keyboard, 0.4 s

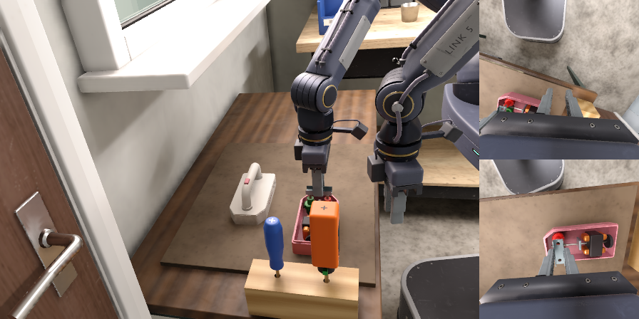R 102 536 748, 0 100 0, -26 0 -96, 19. L 210 491 588, 0 100 0, 0 0 -100, 25. Camera 625, -7 51 86, 99 14 0

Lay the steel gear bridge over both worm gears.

R> a1 f2 x19
